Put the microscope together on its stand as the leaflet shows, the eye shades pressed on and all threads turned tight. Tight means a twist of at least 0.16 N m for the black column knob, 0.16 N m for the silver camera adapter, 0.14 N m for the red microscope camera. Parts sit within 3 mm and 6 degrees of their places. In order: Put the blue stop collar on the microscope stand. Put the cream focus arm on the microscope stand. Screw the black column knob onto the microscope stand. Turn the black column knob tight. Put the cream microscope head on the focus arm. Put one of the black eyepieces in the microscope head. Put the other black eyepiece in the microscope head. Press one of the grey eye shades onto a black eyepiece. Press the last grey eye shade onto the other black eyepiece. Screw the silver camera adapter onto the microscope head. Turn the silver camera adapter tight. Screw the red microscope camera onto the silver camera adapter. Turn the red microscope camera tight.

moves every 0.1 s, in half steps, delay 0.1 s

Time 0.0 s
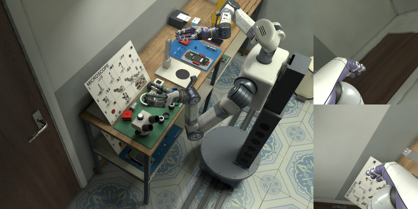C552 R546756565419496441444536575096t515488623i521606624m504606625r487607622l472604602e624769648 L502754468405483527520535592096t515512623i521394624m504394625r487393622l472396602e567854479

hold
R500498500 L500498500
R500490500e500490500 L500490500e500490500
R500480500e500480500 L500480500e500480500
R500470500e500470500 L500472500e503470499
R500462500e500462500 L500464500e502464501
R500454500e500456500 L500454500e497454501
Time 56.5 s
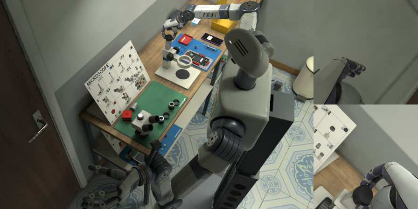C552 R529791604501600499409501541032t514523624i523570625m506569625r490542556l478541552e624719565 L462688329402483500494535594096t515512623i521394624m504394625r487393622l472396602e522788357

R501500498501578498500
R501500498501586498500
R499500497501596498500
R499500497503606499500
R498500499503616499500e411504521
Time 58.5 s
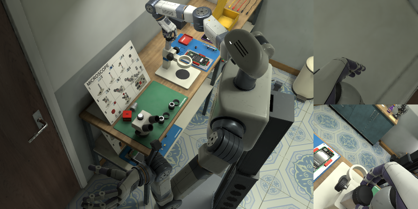C552 R529791604500600500590500456032t515522624i524570625m506569625r490543556l478542551e566728563 L463688329402483500494535594096t515512623i521394624m504394625r487393622l472396602e521788356

R500500500500496500500t500503500i500499500m500499500
R500500500500492500500t499499500i500502500m500502500
R500500500500484500500t499497500i500504500m500504500
R499500502500450500500t500495500i500506500m500507500r500500501l500500501e524484510
R501500503500414500500t500495500i500505500m500507500r500499502l500498504
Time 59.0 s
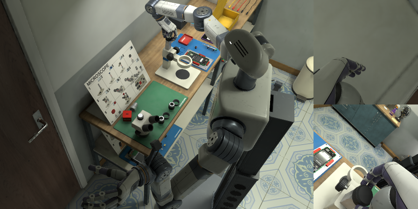C552 R529791604500600500592500461037t515520624i524572625m506571625r490543556l478542551e567727564 L463688329402483500494535594096t515512623i521394624m504394625r487393622l472396602e521788356

R503500499500390500500t500497500i500503500m500504500r500498506l500499503
R503500499500386500500t500499500r500499504l500499504
R501498498500386500500e580478517
R498500499498384499500r500498503l501498504
R498500499498384499500r500498504
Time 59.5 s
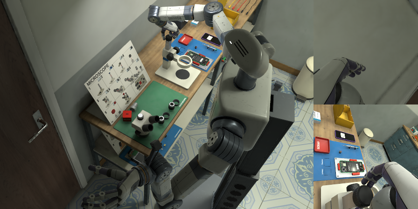C552 R530791604500600501590500543046t515516624i524577625m506577625r490541561l478540555e582722568 L463688329402483500494535594096t515512623i521394624m504394625r487393622l472396602e522788357

R500500500500384500500l501499503
R501500498499386502500r500500502
R501500498499386502500
R500500500499386502500r500501501
R502500501500386500500
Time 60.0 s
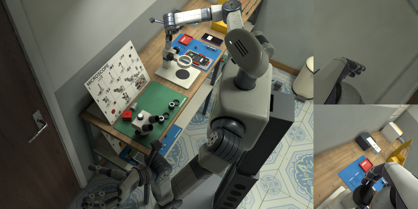C552 R529791604501600500515500599046t515516624i524577625m506577625r490540565l479539559e605720569 L463688329402483500494535594096t515512623i521394624m504394625r487393622l472396602e522788357

R502500501500390500500
R500498500499396502500
R501498503498406503500
R501500503498418503500e528500489
R500500504499428502500
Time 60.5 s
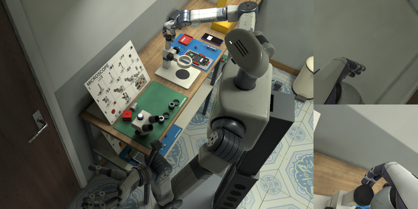C552 R530791603502600500431501573046t515516624i524577625m506577625r490540566l479539559e623719566 L463688329402483500494535594096t515512623i521394624m504394625r487393622l472396602e522788357

R500500504499430502500
R500500504499432502500
R501500503499430502500
R499500502500428500500
R500500500500420500500
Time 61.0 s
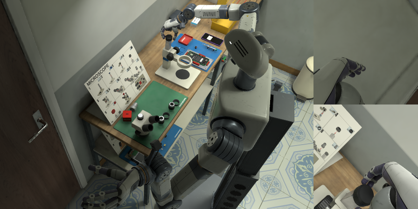C552 R530792604501600500402501522046t515516624i524577625m506577625r490540566l479539559e623719566 L463688329402483500494535594096t515512623i521394624m504394625r487393622l472396602e521788356

R498500499500414500500
R498498499499406502500e424502518
R497498501499396502500
R497500501499386502500e374502513
R498502499500382500500
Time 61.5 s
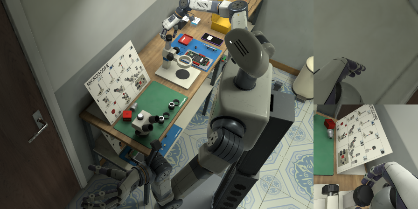C552 R530791604500600500413500450046t515516624i524577625m506577625r490540566l479539559e608720569 L463688329402483500494535594096t515512623i521394624m504394625r487393622l472396602e522788357

R497498501501384498500
R498500499499382497500
R501502498499384497500
R501502498501382498500
R502502497502406497500
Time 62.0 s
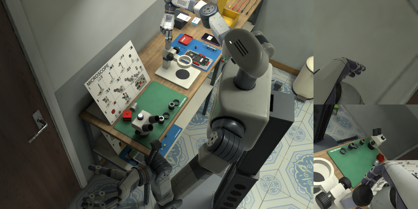C552 R529791604499600500492500400046t515516624i524577625m506577625r490540566l479539559e572726566 L462688329402483500494535594096t515512623i521394624m504394625r487393622l472396602e522788357

R500500496500446496500
hold
hold
hold
hold
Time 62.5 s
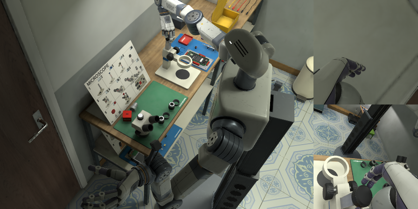C552 R529791603500600500534500406046t515516624i524577625m506577625r490540566l479539559e558730559 L463688328402483500494535594096t515512623i521394624m504394625r487393622l472396602e522788357

R499500502
Rt500505500i500495500m500495500
R500500500500504500500e502498501
Rt500505500i500495500m500495500
R502500501500506500500t500501500i500495500m500495500
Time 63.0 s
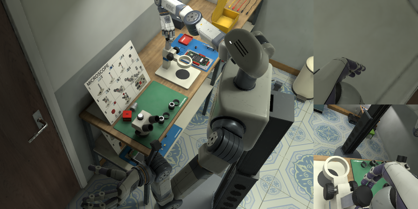C552 R529791604500600500534500406040t515519624i524574625m506574625r490540566l479539559e557730559 L462688328402483500494535594096t515512623i521394624m504394625r487393622l472396602e522788357

R500500500500506500500t501499500i500495500m500495500
R500500500500506500500i500495500m500495500
R500500500500506500500t501504500i500499500m500498499
R501502503500510500500t501512498i499496499m500495498r500500498l500500498e513494505
R501502503500522500500t501518496i499494498m500493497r500500497l501500497e527490514
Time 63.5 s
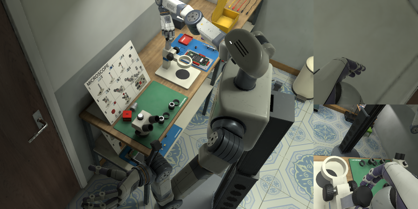C552 R529791603500600500529500404036t515519624i524569626m506570626r490540566l479539559e558730559 L463688328402483500494535594096t515512623i521394624m504394625r487393622l472396602e522788357

R499500502500536500500t501517496i499492498m500492497
R499500502500562500500t502517497i499491498m499490497r500500497l501501497
R502500501502590501500r500500497
R502500501502612501500l500500498
R502500501501618503500t502516496m500490497r500500497l500500498
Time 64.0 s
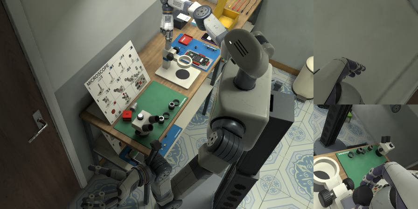C552 R529791604501600500489501401032t514522624i524569625m506570625r490540562l479540555e573725566 L462689328402483500494535594096t515512623i521394624m504394625r487393622l472396602e522788357

R501500503501622503500
R502500501501622503500r500501497l500501498
R502500501501616503500
R502500501501606503500
R502500501502598501500r500501499l500501499
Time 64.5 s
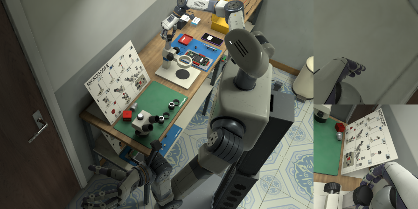C552 R529791604501600500411501454032t514522624i524569625m506570625r490541558l479540552e609721569 L463688329402483500494535594096t515512623i521394624m504394625r487393622l472396602e522788356

R502500501502588501500
R503500499502578501500
R503500499502572501500r499501499
R503500499500572500500
R503500499500570500500
